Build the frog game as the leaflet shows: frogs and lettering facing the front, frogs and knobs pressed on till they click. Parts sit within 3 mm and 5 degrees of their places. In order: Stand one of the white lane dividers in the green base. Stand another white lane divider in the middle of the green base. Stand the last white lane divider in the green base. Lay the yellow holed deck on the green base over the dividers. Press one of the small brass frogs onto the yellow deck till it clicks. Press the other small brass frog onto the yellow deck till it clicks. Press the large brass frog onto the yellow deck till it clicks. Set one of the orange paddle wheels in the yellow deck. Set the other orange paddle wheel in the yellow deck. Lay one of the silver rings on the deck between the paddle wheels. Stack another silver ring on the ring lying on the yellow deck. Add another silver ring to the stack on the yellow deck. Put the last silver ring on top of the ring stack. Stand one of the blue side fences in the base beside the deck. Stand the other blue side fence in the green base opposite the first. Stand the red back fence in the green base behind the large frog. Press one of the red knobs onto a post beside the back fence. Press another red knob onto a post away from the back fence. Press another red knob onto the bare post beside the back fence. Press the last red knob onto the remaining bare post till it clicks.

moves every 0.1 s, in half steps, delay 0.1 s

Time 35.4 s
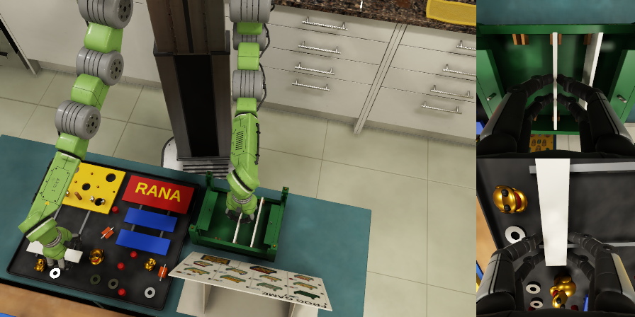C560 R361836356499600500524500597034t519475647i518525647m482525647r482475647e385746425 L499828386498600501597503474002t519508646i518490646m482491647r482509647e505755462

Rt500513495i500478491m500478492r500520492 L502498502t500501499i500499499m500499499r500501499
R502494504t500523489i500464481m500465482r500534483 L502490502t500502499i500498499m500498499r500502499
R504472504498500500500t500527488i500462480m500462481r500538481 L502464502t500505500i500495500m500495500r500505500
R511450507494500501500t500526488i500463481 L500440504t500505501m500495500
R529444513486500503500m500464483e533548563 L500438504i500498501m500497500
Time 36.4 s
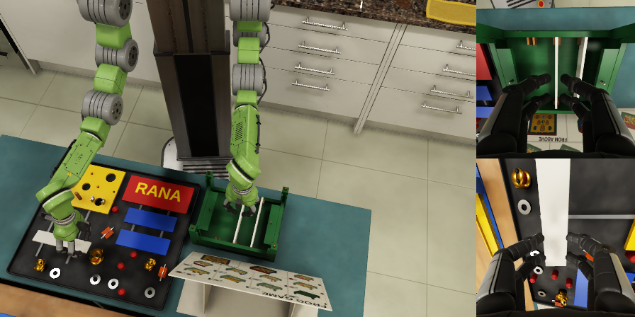C560 R377817360492596473523528593031t519476646i518523646m482523646r482476646e401764456 L499813386497600501597503474013t519515647i518485647m482485647r482515647e505749463

R606442535449500511500 L502498502
R608442535447500512500
R608442535447500512500
R608442533447498510500
R606444531447498510500
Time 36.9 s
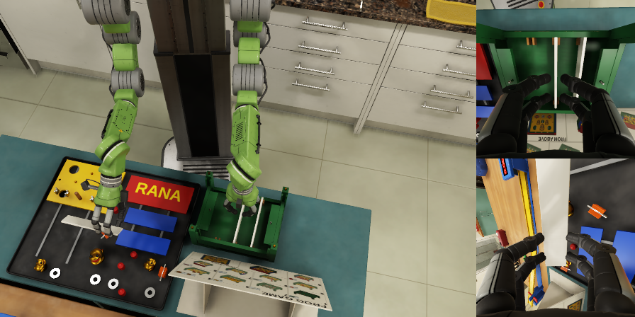C560 R405801368482572433517569570031t519476646i518523646m482523646r482476646e408772487 L500813386497600501597503474013t519515647i518485647m482485647r482515647e505749462

R606444531447500512500
R608444531447500512500
R608444529447498512500
R607444523447498512500
R590452495451498509500
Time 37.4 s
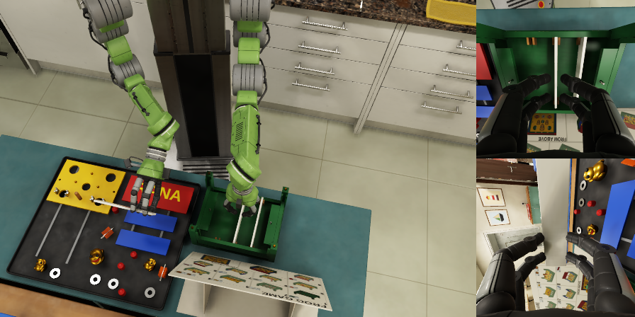C560 R433785375476531408507595530031t519476646i518523646m482523646r482476646e404776494 L499813386498600501597503474013t519515647i518485647m482485647r482515647e505749462

R566464459459498508500
R532480444477498506500
R507494451
R495500472
hold
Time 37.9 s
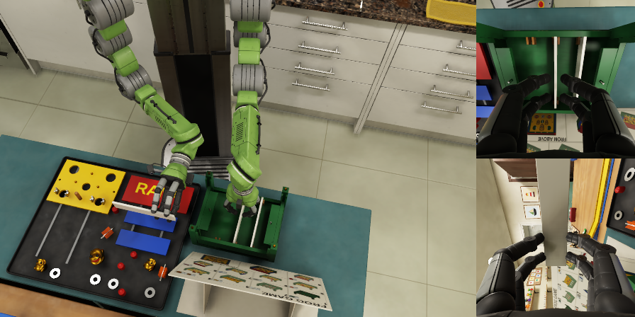C560 R444778364475507403501600507031t519476646i518523646m482523646r482476646e411778485 L500813386497600501597503474013t519515647i518485647m482485647r482515647e505749463

hold
L498498504
R500498502498500500500
hold
L500486500t500505500i500495500m500495500r500505500
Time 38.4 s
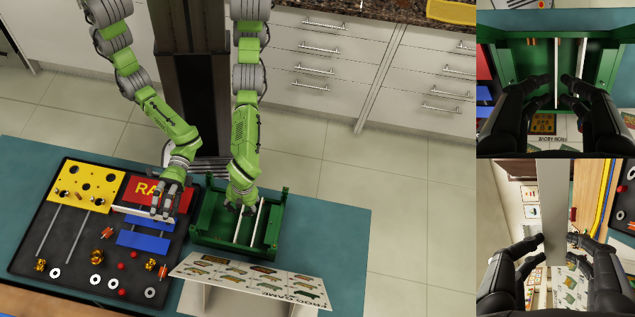C560 R444778364476507403502600506031t519476646i518523646m482523646r482476646e411778485 L499813386497600501597503474013t519515647i518485647m482485647r482515647e505749463

L500458500e500492496
L498424500e499488492
L494396501500498500500t500502500e498480484
L487378493502492500500m500499500e495470474
L476374482502484500500e491456455
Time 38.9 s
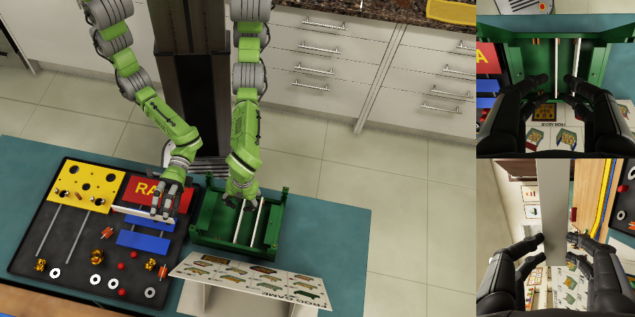C560 R444778364476507403502600506031t519476646i518523646m482523646r482476646e411778485 L499795386497600501597503475023t519520647i518480647m482481647r482520647e504745460

L456386466502470500500
L428414447504450498500
Re500502500 L407436437506436497500e457442416
Re500504500 L395442436504432498500e450434421
L392442445502432496500e446436427
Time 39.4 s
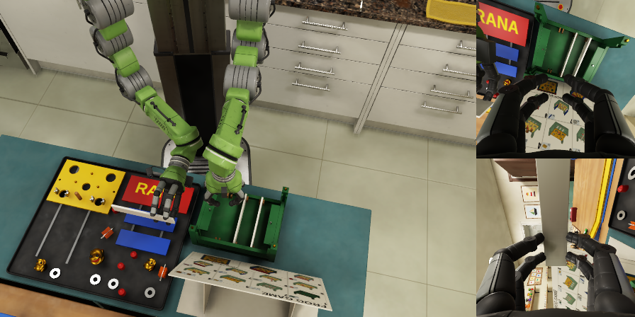C560 R444778364476507403502600506031t519476646i518523646m482523646r482476646e411778485 L482771373498600504599501516024t519520647i518480647m482480647r482520647e495729442

L391436455502432496500e441444434
L392430467500434496500e440446440
L391426477500436496500e436442448
Re502502498 L392422485500436496500e438428460
L395416495500436496500e436426466
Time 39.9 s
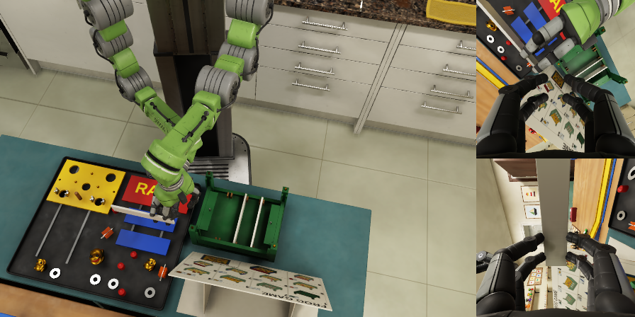C560 R444778364476507403502600506031t519476646i518523646m482523646r482476646e411779485 L453754363501600506571495570024t519520647i518480647m482480647r482520647e478711427

L396430505500438496500e437442476
L399458510498440496500e438464484
L417508515498450498500e451500493
L449566511498470500500e474540505
Re502500498 L479598506498486500500e492566505
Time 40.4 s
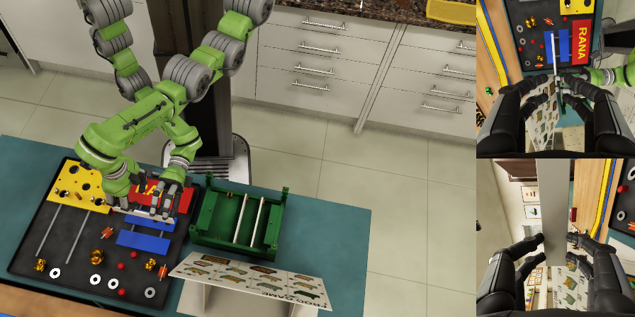C560 R443778364476507403502600506031t519476646i518523646m482523646r482476646e411779485 L427745365502600507527493596024t519520647i518480647m482480647r482520647e465705424

L496590502
L502558502
L504530504
L502510504
Ri500464483
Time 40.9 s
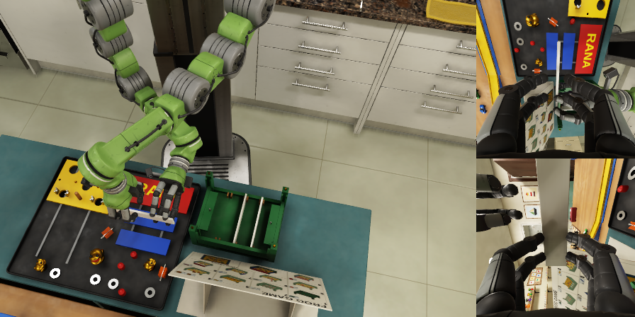C560 R443778364476507403502600506031t519476646i518523646m482523646r482476646e411778485 L426762365502600506524493597024t519520647i518480647m482480647r482520647e465716425

L502500504
L502500502
hold
hold
hold
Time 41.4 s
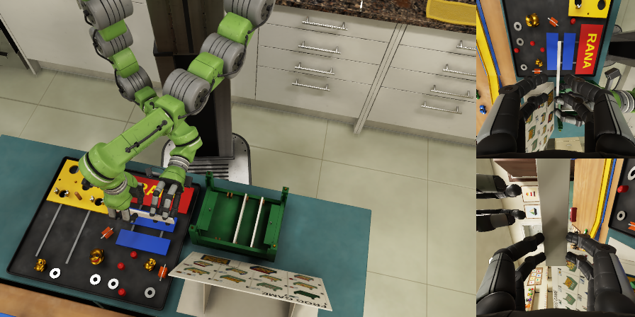C560 R443778364476507403502600506031t519476646i518523646m482523646r482476646e411778485 L426762365502600506524494597024t519520647i518480647m482480647r482520647e465716425

hold
hold
L503498506
hold
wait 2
L510526503500496500500t500495500i500505500m500505500r500495500
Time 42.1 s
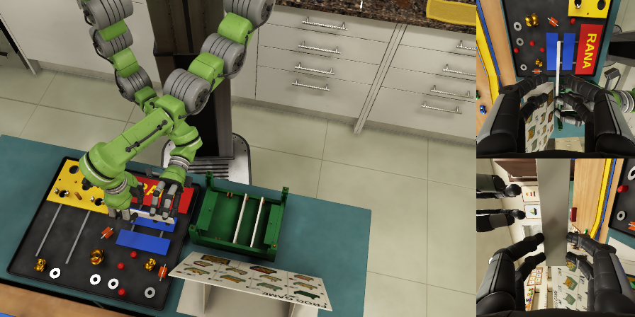C560 R443778364476507403502600506031t519476646i518523646m482523646r482476646e411778485 L426762365502600506524494597024t519520647i518480647m482480647r482520647e465716425

L516552502500494498500
L514554503t500495500i500505500m500505500r500495500
L508536503t500495500i500505500m500505500r500494500
L504520504t500495500i500505500m500505500r500495500
L502510504t500499500i500505500m500505500r500494500
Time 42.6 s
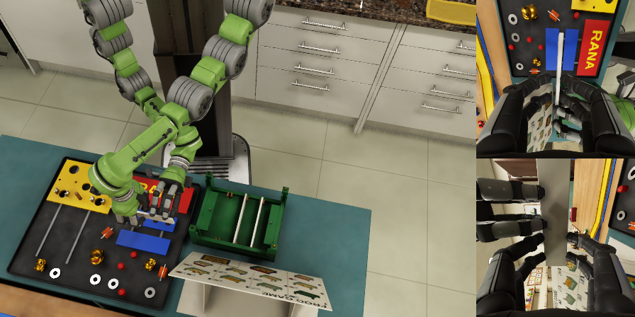C560 R443778364476507403502600506031t519476646i518524646m482523646r482476646e411778485 L428773365503600506521493598010t519513647i518487647m482487647r482513647e466725426

Lt500501500i500506500m500505500r500499500
L502502502i500506500m500505500
Li500506500m500505500r500500499
Lt500494498i500507497m500507497r500490496
Lt500483492i500520488m500520488r500475488
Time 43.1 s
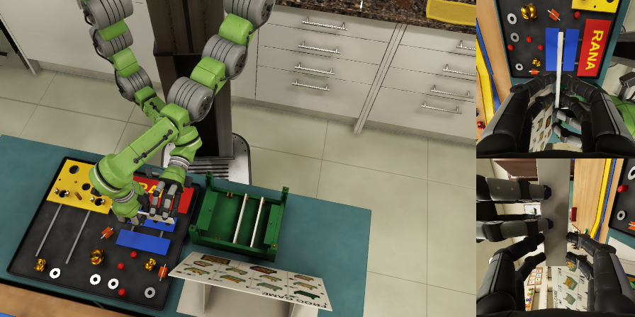C560 R443778364476507403502600506031t519476646i518524646m482523646r482476646e411778485 L428774365503600506521493598003t519514647i518494647m482494647r482513647e466725426

Lt500474486i500531478m500531478r500463478
Rt500520492i500471488m500472488r500529487 Lt500473484i500534474m500534475r500460474
Rt500507498i500490497m500490497r500511497 Lt500474485i500534475m500533476
R503500506t500499500i500501500m500500501r500499500
R502500504t500499500i500501500m500501500r500499500 Lr500462475
Rt500499500i500501500m500501500r500499500
R503498506t500499500i500502500m500502500r500499500
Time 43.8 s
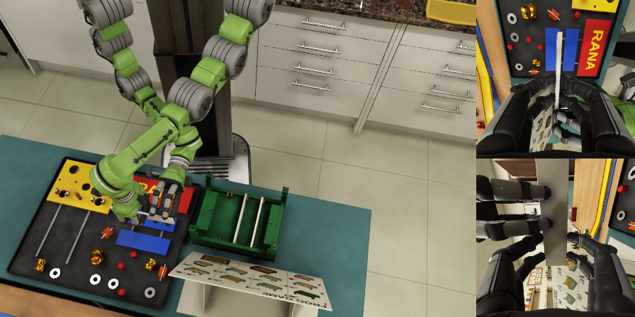C560 R443778364476507403502600506036t519474646i518526646m482526646r482474646e411778485 L428774365503600506521493598000t519511646i518495645m482495645r482510646e466725426

R503498514t500495500i500507500m500506500r500495500
R507496533t500487500i500512500m500512500r500487500
R514492555t500484500i500516500m500516500r500484500
R520480578
R517474589500506496500t500495500r500493500
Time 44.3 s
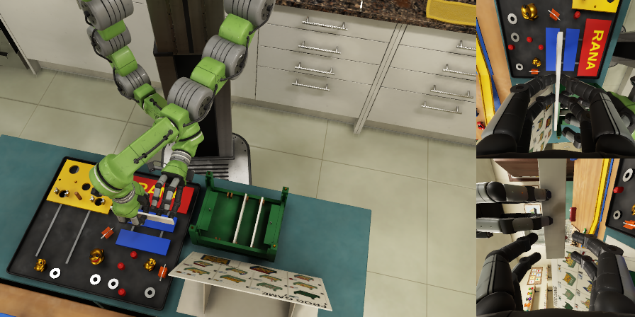C560 R446777372476507403502600507063t519460646i518539647m482539646r482461646e407778490 L428774365503600506521493598000t519511646i518495645m482495645r482510646e466725426

R485488568504528483500
R447510536507552469500
R430530519510566461500
R427540518510570459500
R425542518510570459500
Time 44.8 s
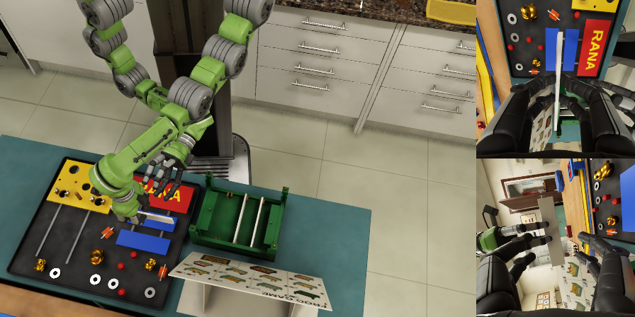C560 R435780386445521419527596506070t519457646i518543646m482543646r482457646e412777485 L428774365503600506521494598000t519511646i518495645m482495645r482510646e466725426

R425542518508570459500
R422542520506570457500
R419544518504570457500
R417544519498570460500 L500498504
R415544519492572461500
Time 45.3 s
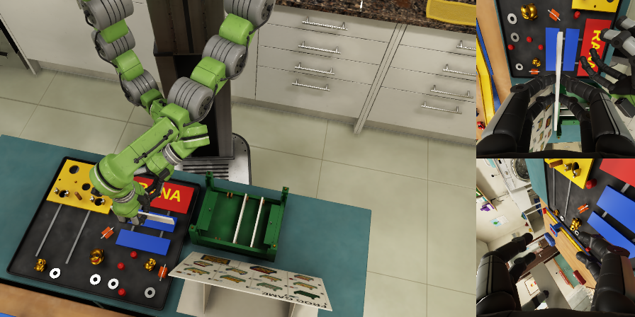C560 R413792392422551464559579482070t519457646i518543646m482543646r482457646e417775475 L428774365503600506521494598000t519511646i518495645m482495645r482510646e466725426

R415544519486570463500
R415544519480570466500 L502494502
R416544521475568468500 L502470502
R416544523471568473500 L506450503500504500500
R418544523467566477500 L536474518498530502500
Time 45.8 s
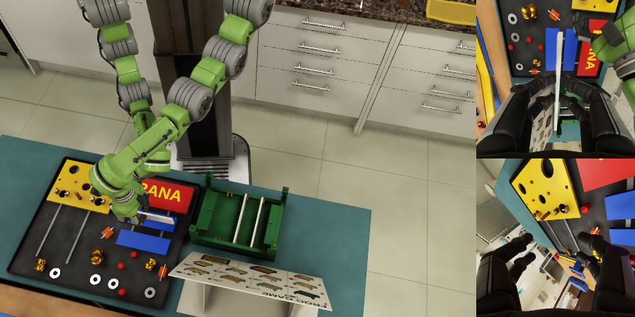C560 R390806398432573502553551432070t519457646i518543646m482543646r482457646e412776470 L428770364502600506521494597000t519511646i518495645m482495645r482510646e466722426

R420542522466566479500 L572516535498556502500e548530539
R422542524464566482500e486512501 L593550547500570502500e562554556
R422540524462566484500e486504501 L601566548500576502500e564564560
R422540522462564486500e486502505 L601578548500578502500e565566564
R428540522464560486500e489504507 L599580548500578502500e563560566
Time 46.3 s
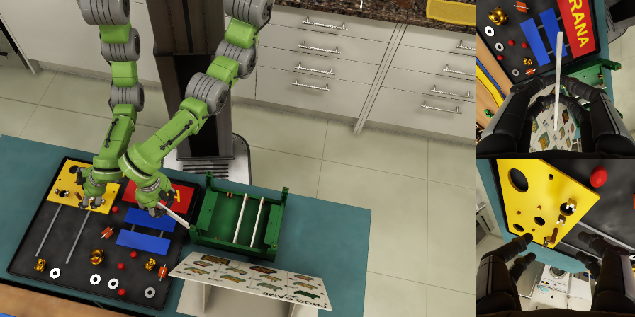C560 R369818404451587513505517402070t519457646i518543646m482543646r482457646e405779472 L448779373502600503570497572000t519511646i518495645m482495645r482510646e482737441

R446538518473544489500 L597580548500578502500
R467532511481526494500 L597580548500578502500
R486520505492512499500e496514504 L599580548500576502500e530526537
R498508502e500508498 L597582546500574502500e547538566
R500502500e500504500 L585590542498564502500e526528538
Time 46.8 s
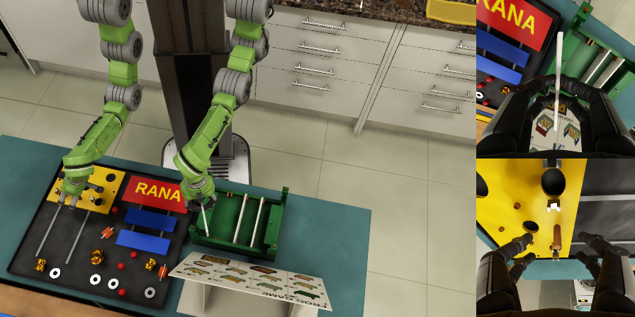C560 R358827407461592510476500403070t519457646i518543646m482543646r482457646e403781474 L474800385501600502600499509000t519511646i518495645m482495645r482510646e497749459

R502502502e500498500 L566594531498550502500e527544545
L538582520498530500500
L515562510498512500500
R498498500498500500500 L502536504i500533477m500533477r500462474
L500516502
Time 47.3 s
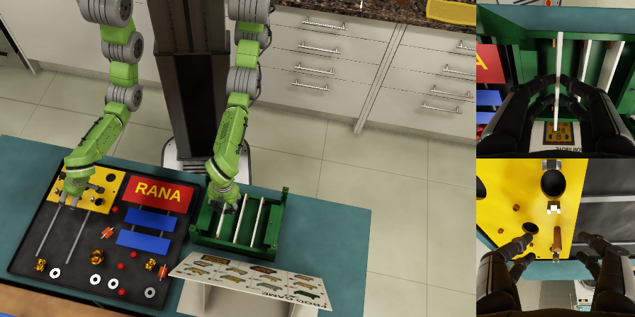C560 R358827407461592510476500403070t519457646i518543646m482543646r482457646e403781474 L486821391499600501597501477000t519511646i518495645m482495645r482510646e501758466

L500504502
L500502502
hold
hold
hold
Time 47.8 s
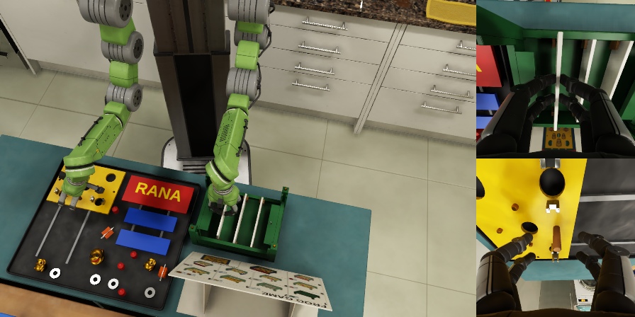C560 R358827407461592510476500403070t519457646i518543646m482543646r482457646e403781475 L486823391499600500597501477000t519511646i518495645m482495645r482510646e501758466

hold
hold
L500498500
R502500500
hold
L500500502
R500498502
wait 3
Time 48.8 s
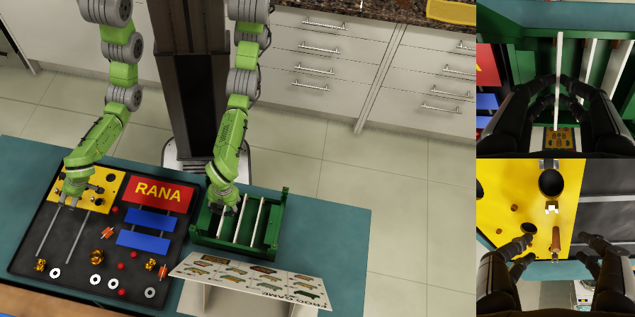C560 R358827407461592510476500403070t519457646i518543646m482543646r482457646e403781474 L486823390499600500597501477000t519511646i518495645m482495645r482510646e501758466

hold
L498502500498500496500
L496506498497500494500
L496508500
L500510500
L500510500
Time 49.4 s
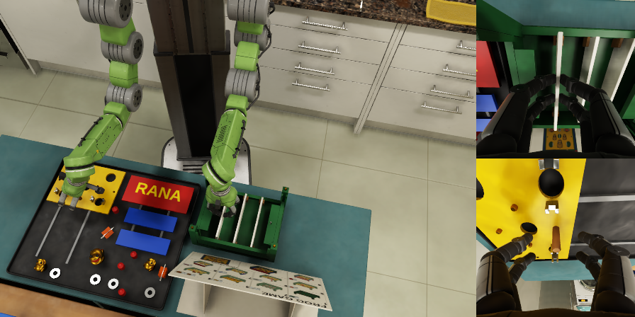C560 R358827407461592510476500403070t519457646i518543646m482543646r482457646e403781474 L485825390502600500597498477000t519511646i518495645m482495645r482510646e501759466

L500506500
L500508500
L500512500
hold
hold
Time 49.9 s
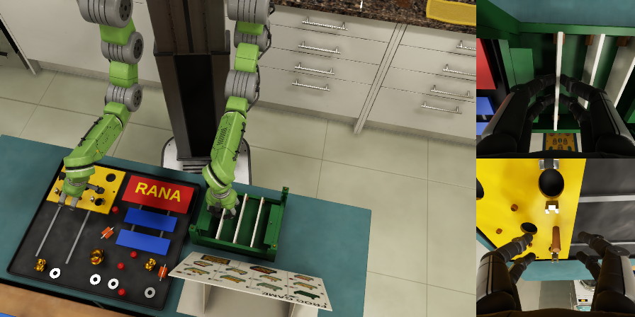C560 R358827407461592510476500403070t519457646i518543646m482543646r482457646e403781474 L485827390502600500597498477000t519511646i518495645m482495645r482510646e500760465

hold
R500520502 L502506504t500487494i500518490m500518490r500478489
R500540502 L502510502t500499500i500501500m500501500r500499500
R500536502 L500508502t500501500i500499500m500499500r500501500
R500518502 L500504502t500502500i500499500m500499500r500501500
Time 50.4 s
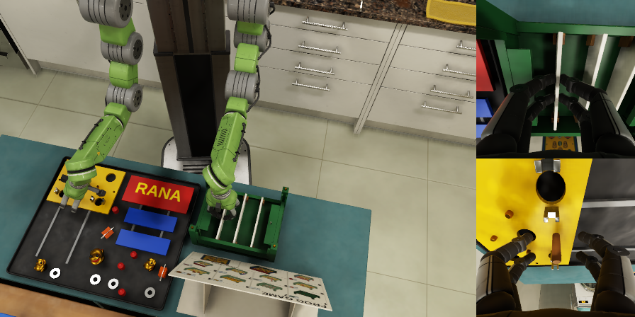C560 R358833407461592510476500403070t519457646i518543646m482543646r482457646e403782475 L485829390502600499597498477003t519512646i518493646m482493646r482512647e500760465

R500508502 L500500502r500501499
L502492502
L506470499496498500500t500500499
Rr500500501 L514444495492496501500i500500499
L527416487486492501500m500500499r500499500
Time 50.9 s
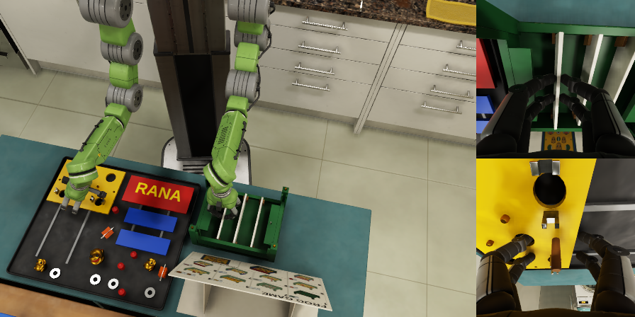C560 R358834406461591510476500403070t519457646i518543646m482543646r482456646e403782475 L486823389501600496598498479005t519514646i518493646m482492646r482513646e501759467

Rr500501501 L542396482480490502500t500499500
Rr500501501 L550386477478488502500
L552386477476486504500i500498500m500498500
L552384475476484502500i500495501m500495501r500501500
L550386475476486502500t500500501i500494501
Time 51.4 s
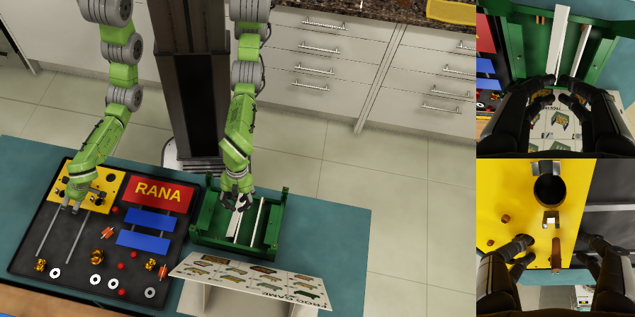C560 R358834407461591510476500403070t519457646i518543646m482543646r482457646e403782474 L499793382500597476600498491006t519513646i518491645m482491645r482513646e505754471

Re500500504 L548388475476486502500m500496501e509494489
L546396477478486502500e510496485
L536416482482490502500e508494483
Rr500501501e500502502 L525440489488494501500e506500483
L514468495492496501500
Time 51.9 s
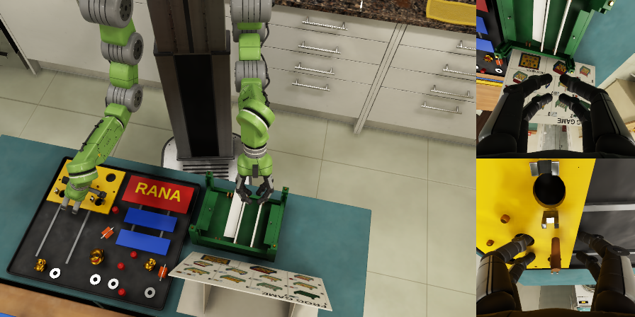C560 R358834406461591510476500403070t519457646i518543646m482543646r482456647e403782474 L510769376501591459600500501010t519513647i518487646m482487646r482514646e507752468

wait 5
L498500502
Rr500501500
hold
L498498502
hold
R500498502 L498502504502500500500t500503500i500497500m500496500r500503500
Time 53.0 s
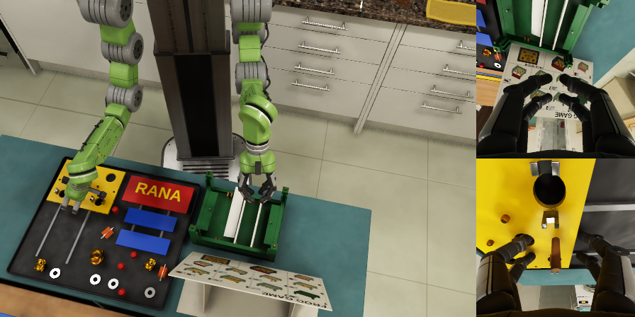C560 R358834406461591510476500403070t519457646i518543646m482543646r482456647e403782474 L510768376501590457600500502010t519513647i518487646m482487646r482514646e507752467

R502474502 L494522519508502495500t500509500i500491500m500491500r500508500
R502440502r500501500 L490548537513506493500t500514500i500486500m500486500r500514500
R502404500 L484574558519508490500t500515500i500484500m500484500r500515500
R506380495500500498500r500499500 L481592572525510485500
R515370486499500492500 L478602579528512483500
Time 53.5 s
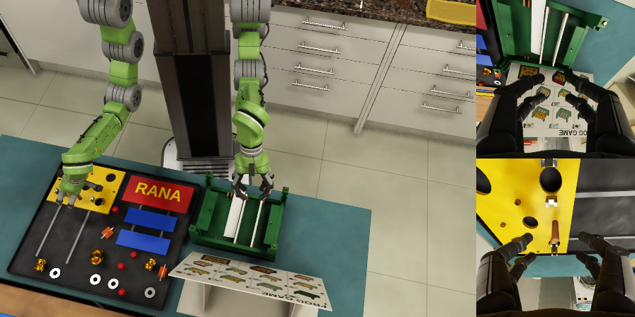C560 R359816406461592509476500403070t519457646i518543646m482543646r482457647e403779472 L507783387506595470600492496043t519530647i518471646m482471646r482529646e506756476

R525376473498500484500 L478606579529512485500
R545408447495500472500 L478608579529512485500r500501500
R563450425492500461500 L476606577529512485500
R570500420490500457500e485454449 L476604577529512485500
R565540427490500459500e488492459 L479598573527510485500e501508514
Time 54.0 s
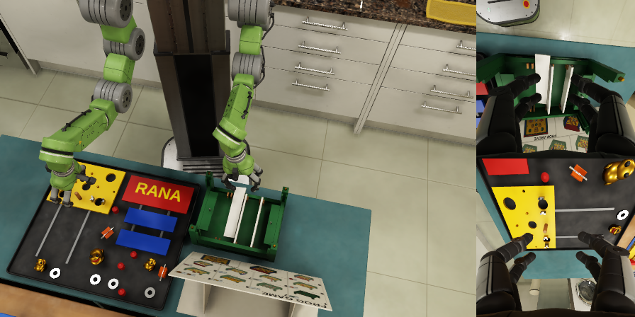C560 R372798391487599504477500403070t519457646i518543646m482543646r482456647e399763458 L501812408519598494596480481047t519531647i518468646m482468646r482531646e505762486

R543558451493500473500e492506479 L485582554519506490500e501512514
R520554478495500486500 L491560533512504495500
R508534495 L496534517
L499514508
L500504502
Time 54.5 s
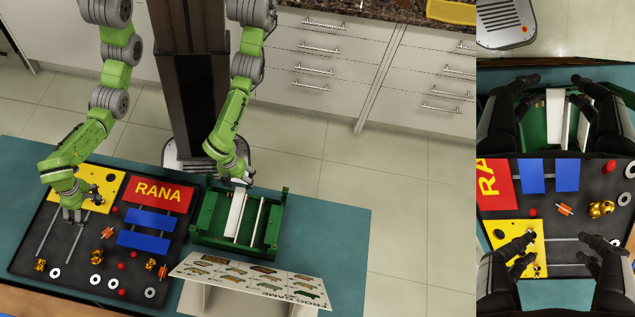C560 R378809384500600500477500403070t519457646i518543646m482543646r482456647e398766456 L499826417525597504594477475047t519531647i518468646m482468646r482531646e505764488

L502502502500500500500
hold
hold
hold
L500500502
Rt500503500i500497500m500497500r500503500e500490502 L500502502e500490498
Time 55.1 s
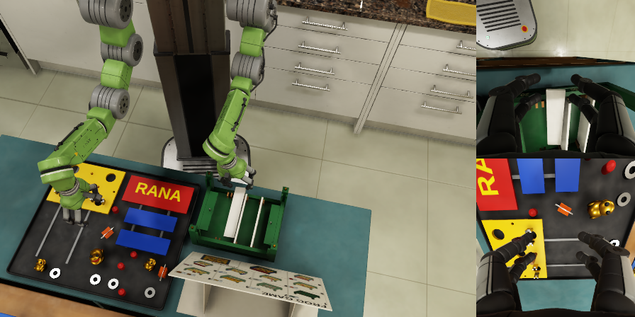C560 R378809384500600500477500403070t519457646i518543646m482543646r482456647e398766456 L499826417525597504594477475047t519531647i518468646m482468646r482531646e505764488

Rt500509500i500491500m500491500r500508499 L502508500
Rt500512500i500488500m500488500r500512500 L506516499
Rt500512500i500488500m500488500r500512500 L506520501
R502498502t500511500i500488500m500488500r500512500 L506516501498500502500
Rt500511500i500488500m500488500r500512500 L504510502
